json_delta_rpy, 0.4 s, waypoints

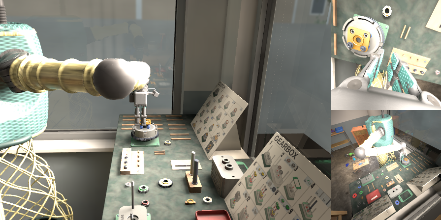R 528 -331 141, -1 0 -100, -47 -88 0, 22. Base. Camera -69 -1436 640, 52 79 -33, 84 -54 3

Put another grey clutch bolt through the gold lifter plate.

{"arm": {"position": {"x": -103.8, "y": -96.4, "z": -70.0}, "rotation": {"roll": -0.3, "pitch": 0.2, "yaw": 0.0}}, "base": {"forward": 0.1, "left": 0.0, "turn_left": 0.0}}
